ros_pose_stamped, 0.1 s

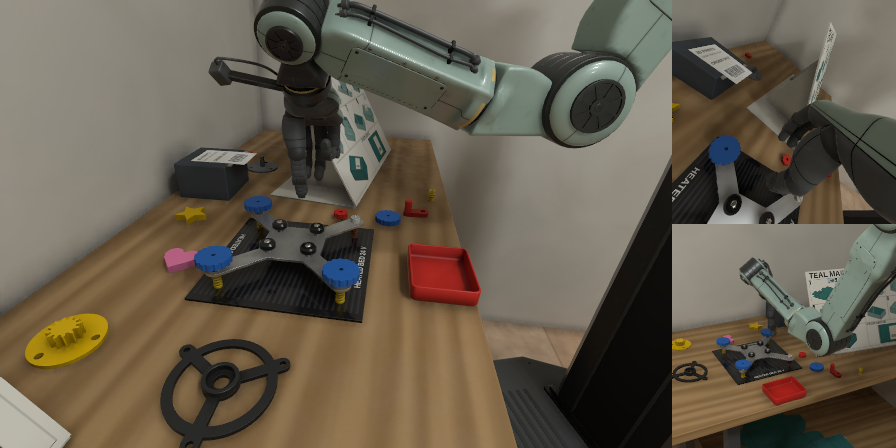R 559 -191 97, -1 -1 -100, -33 -94 1, 58, tips 20 18 149, 30 94 150, 8 94 150, -13 48 79. Camera 611 375 317, -16 -86 -48, -99 17 2
pose: {position: {x: 0.5586, y: -0.1910, z: 0.0971}, orientation: {x: 0.986, y: -0.169, z: -0.003, w: 0.003}}
gripper: {position: 0.0577}
thumb: {thumb_x: 0.0197, thumb_y: 0.0177, thumb_z: 0.1490}
index: {index_x: 0.0304, index_y: 0.0945, index_z: 0.1499}
middle: {middle_x: 0.0080, middle_y: 0.0945, middle_z: 0.1503}
ring: {ring_x: -0.0134, ring_y: 0.0485, ring_z: 0.0793}

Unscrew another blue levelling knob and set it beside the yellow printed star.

pose: {position: {x: 0.5980, y: -0.1948, z: 0.0969}, orientation: {x: 0.975, y: -0.220, z: 0.001, w: 0.000}}
gripper: {position: 0.0578}
thumb: {thumb_x: 0.0199, thumb_y: 0.0178, thumb_z: 0.1490}
index: {index_x: 0.0304, index_y: 0.0947, index_z: 0.1499}
middle: {middle_x: 0.0080, middle_y: 0.0944, middle_z: 0.1503}
ring: {ring_x: -0.0133, ring_y: 0.0479, ring_z: 0.0793}
